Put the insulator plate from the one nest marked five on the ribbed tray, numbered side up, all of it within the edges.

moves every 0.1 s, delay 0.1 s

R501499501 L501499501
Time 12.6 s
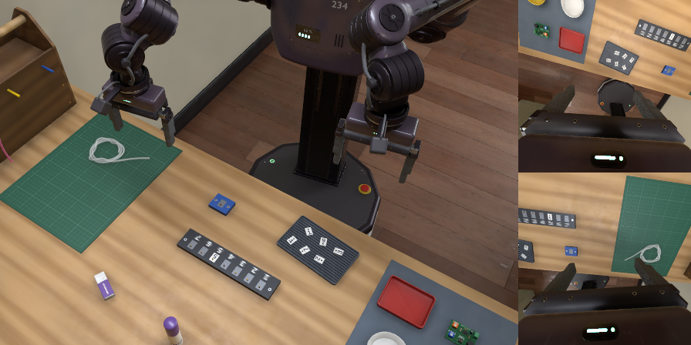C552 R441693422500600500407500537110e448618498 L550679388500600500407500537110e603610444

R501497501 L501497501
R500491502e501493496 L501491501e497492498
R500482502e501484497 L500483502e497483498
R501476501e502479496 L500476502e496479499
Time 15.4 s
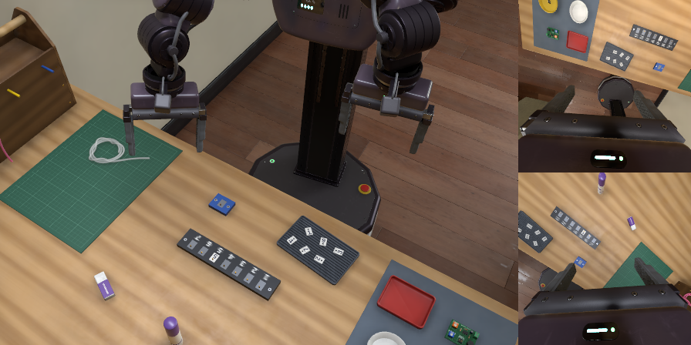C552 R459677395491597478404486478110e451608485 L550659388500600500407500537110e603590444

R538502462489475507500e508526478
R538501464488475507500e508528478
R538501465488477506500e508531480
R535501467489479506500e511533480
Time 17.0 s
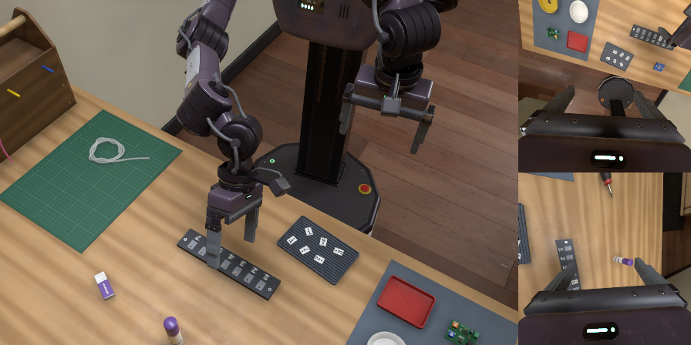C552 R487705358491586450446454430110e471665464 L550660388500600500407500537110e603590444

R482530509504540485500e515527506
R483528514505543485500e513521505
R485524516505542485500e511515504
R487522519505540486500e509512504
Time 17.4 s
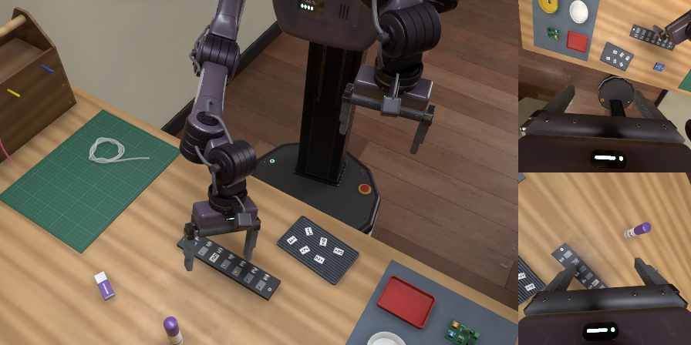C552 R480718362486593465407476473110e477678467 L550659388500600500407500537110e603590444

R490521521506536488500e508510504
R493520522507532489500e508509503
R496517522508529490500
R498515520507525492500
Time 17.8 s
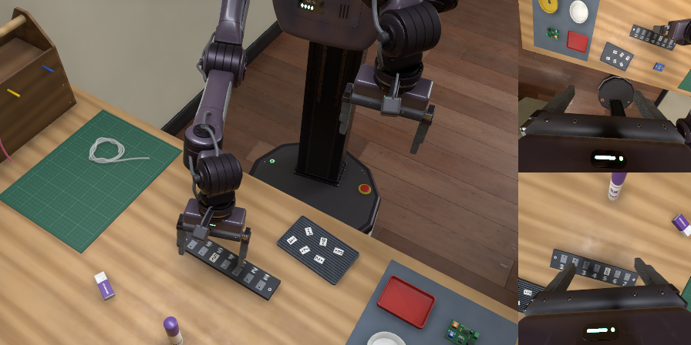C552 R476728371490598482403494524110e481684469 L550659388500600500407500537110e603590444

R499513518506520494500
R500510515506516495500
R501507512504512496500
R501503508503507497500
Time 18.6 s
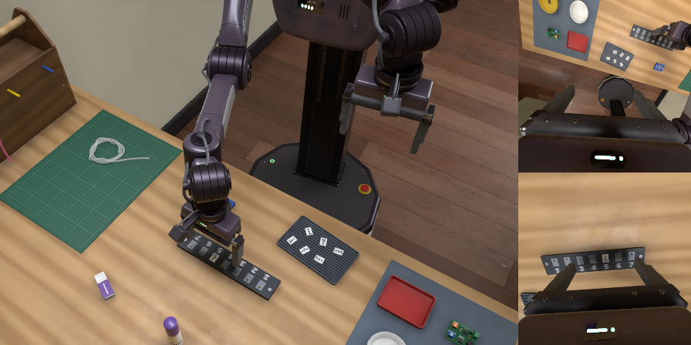C552 R476735379497600496416500555110e484688471 L550659388500600500407500537110e603590444

hold
hold
hold
R499498503
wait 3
R501501504500495500460
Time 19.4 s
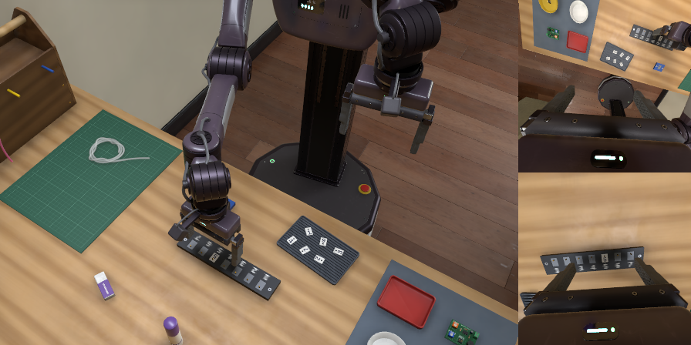C552 R476734379497600496416500555110e484688471 L550659388500600500407500537110e603590444

R501503505500491500460
R500505504500493500460
R500506502500498500460
R500507502500500500460
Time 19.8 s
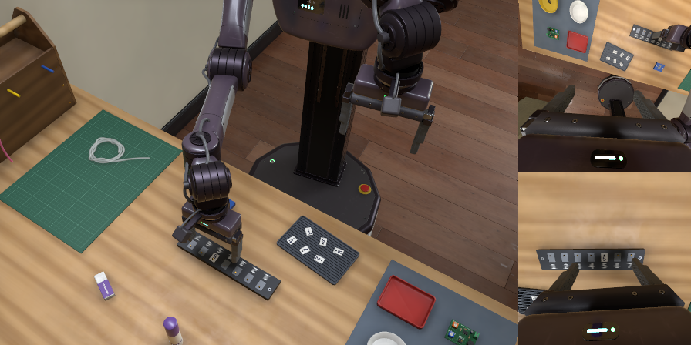C552 R476736380497600496412500547092e484689472 L550659388500600500407500537110e603590444

R500507501500500500460
R500506501500500500460
R500505502499500500460
R500505502499500500463
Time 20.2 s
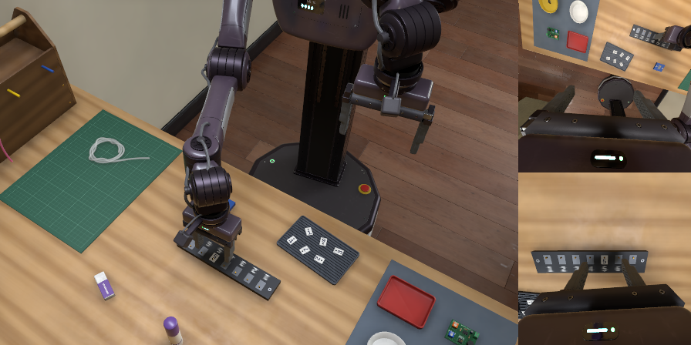C552 R476739380497600496412499547054e483689472 L550659388500600500407500537110e603590444

R500505502
R500504502
R500504502
R500503502
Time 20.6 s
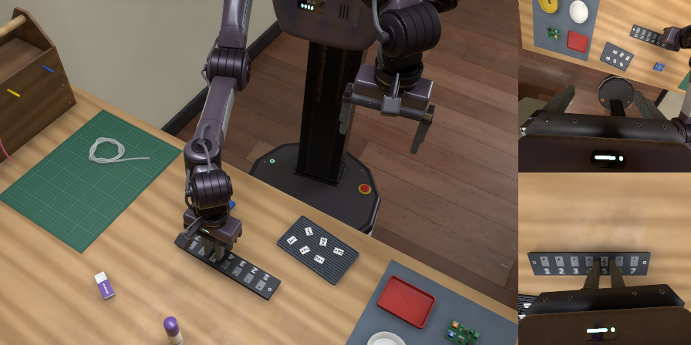C552 R476742380497600495412500547017e483690472 L550659388500600500407500537110e603590444

R499501502
R500501502
R500501502
R500502502
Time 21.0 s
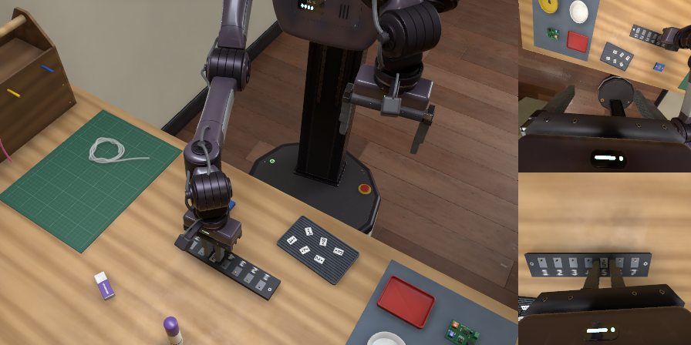C552 R476743380497600495412500547017e483690473 L550659388500600500407500537110e603590444

hold
R500501502
R500501502
R500501502
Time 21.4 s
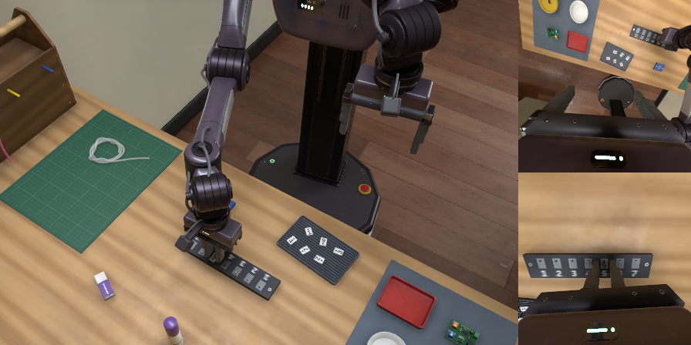C552 R476744380497600495412500547017e483690473 L550659388500600500407500537110e603590444

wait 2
R499500502
R498500503
R497500503
R497500503
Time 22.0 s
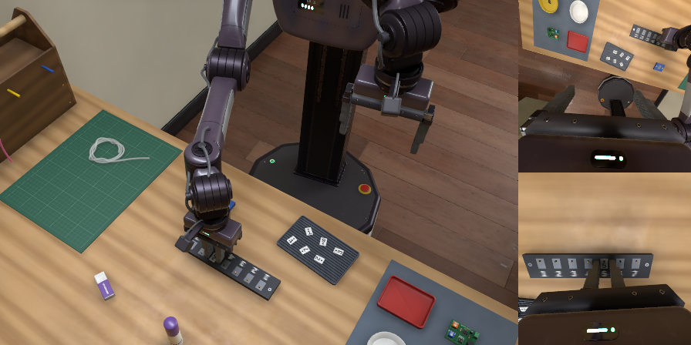C552 R476744380497600495412500547018e483690473 L550659388500600500407500537110e603590444

hold
hold
R498499503
hold
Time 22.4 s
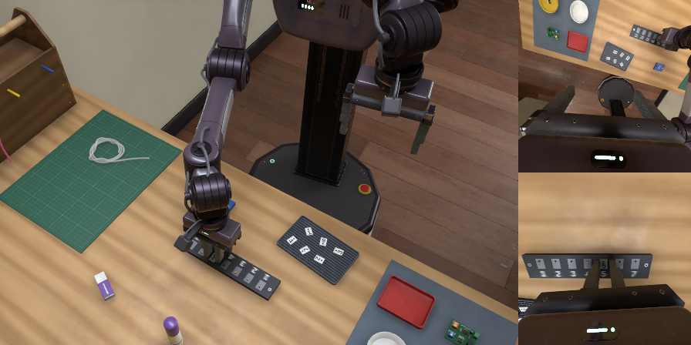C552 R476744380497600495412500547018e483690473 L550659388500600500407500537110e603590444

R498498503
hold
R499497503
hold
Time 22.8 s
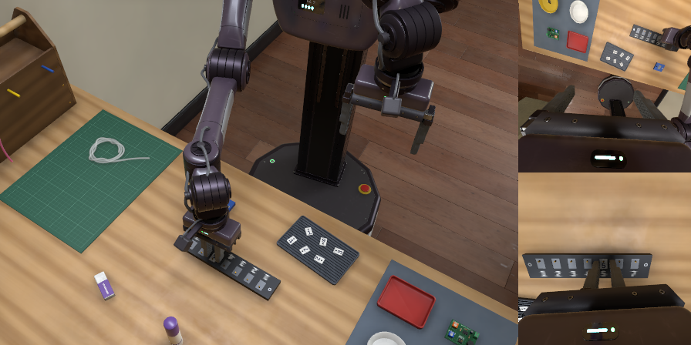C552 R476744380497600495412500547018e483690473 L550659388500600500407500537110e603590444

R498497503
hold
hold
hold
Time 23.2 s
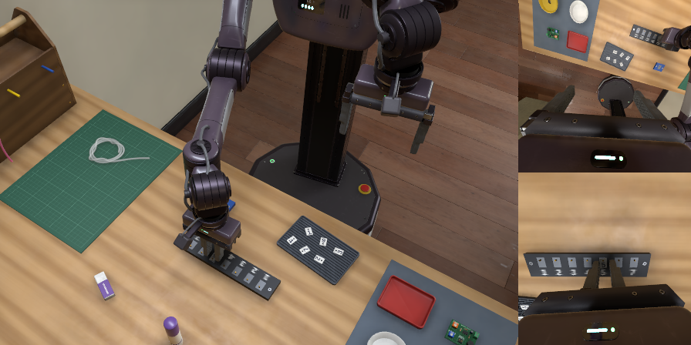C552 R475743380497600495412500547018e483691473 L550659388500600500407500537110e603590444

R497499500500499500500
R496499498
R496500498500499500500
R497500498
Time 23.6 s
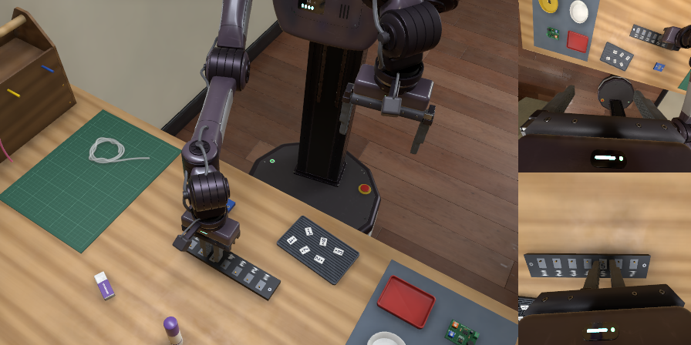C552 R475743380498600495411500546017e482689472 L550659388500600500407500537110e603590444

R499500499
R500501501500500500500 L500499502
R500501501
hold
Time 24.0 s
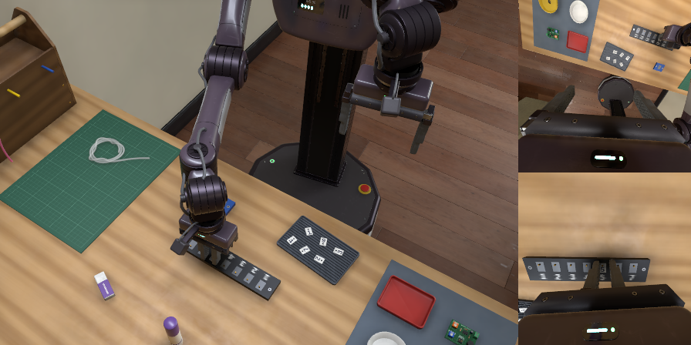C552 R474744378498600495411500546017e482687471 L550659388500600500407500537110e603590444

R500500502500503500500
R500500503500505500500
R501500503500504500494
R501500502
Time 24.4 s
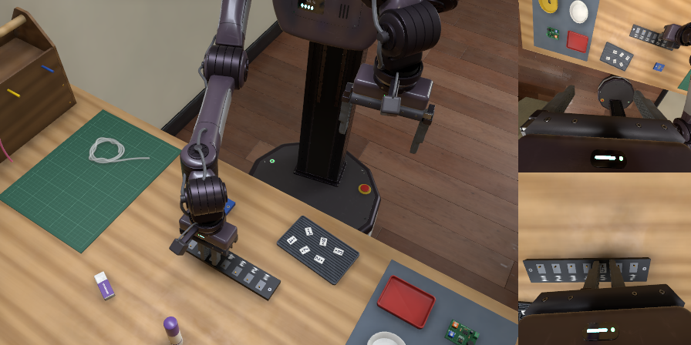C552 R474744378497600496413500549017e482687471 L550659388500600500407500537110e603590444

hold
hold
hold
hold
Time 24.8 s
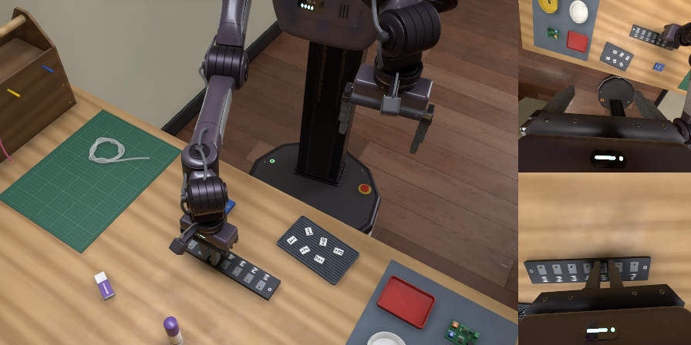C552 R474744378497600496414500550011e482687471 L550659388500600500407500537110e603590444

R500500502500501500500
R501500502500503500500
R501500501500503500500
R502499501499503500500
L500500501
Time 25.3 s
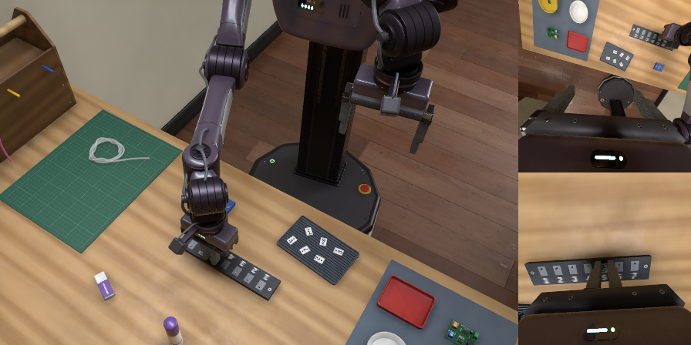C552 R474744378497600496415500553011e482687471 L550659388500600500407500537110e603590444

R501499502500501500500
R500498502
hold
hold
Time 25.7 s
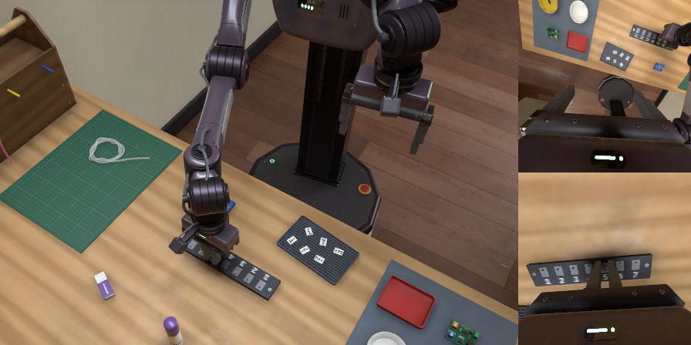C552 R475744378497600496416500555011e483687471 L550660388500600500407500537110e603590444

hold
R503498505500495500506
R505498507500491500500
R503499506500493500500
R501501504
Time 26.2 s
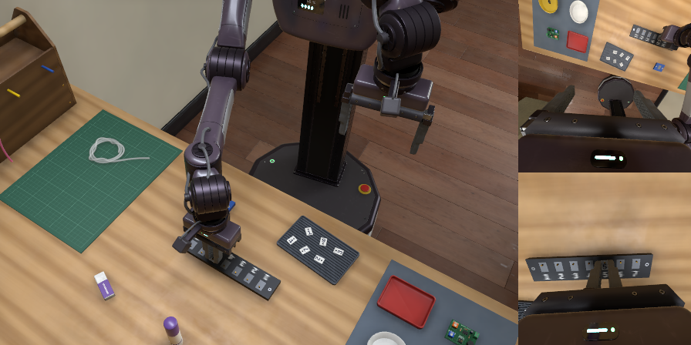C552 R476743379497600496413500549011e483689472 L550659388500600500407500537110e603590444

R500501502
R499502502
hold
R498500503
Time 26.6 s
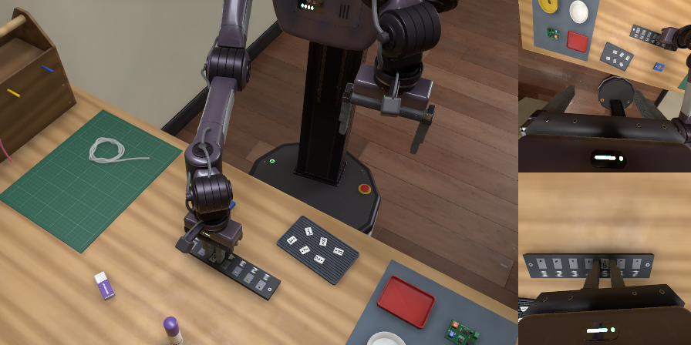C552 R476744380497600496412500547017e483689472 L550659388500600500407500537110e603590444

R497500504
R497500504
R498500503
hold
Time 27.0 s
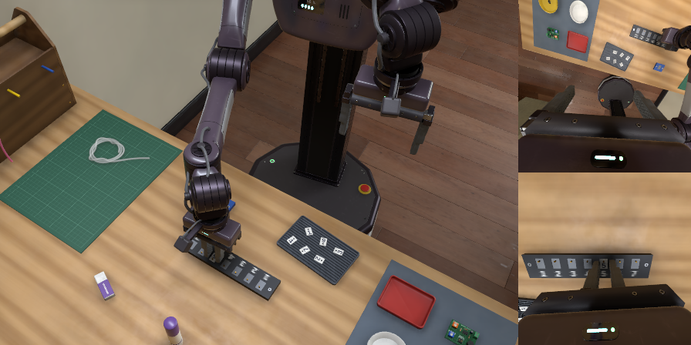C552 R476744380498600496412500547018e483690473 L550660388500600500407500537110e603590444

R498499503
hold
R499498503
hold
R499498502
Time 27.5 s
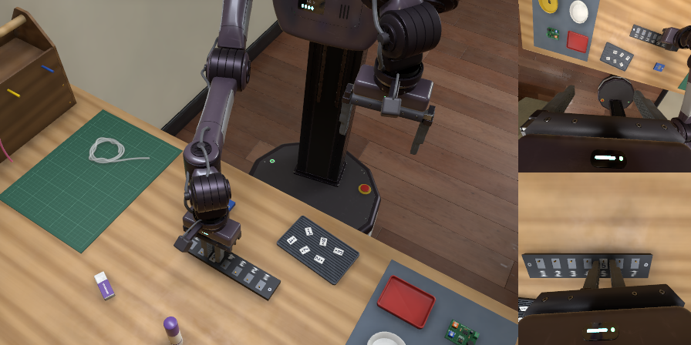C552 R476744380498600496412500547018e483690473 L550660388500600500407500537110e603590444

R498498502
R498497502
hold
hold
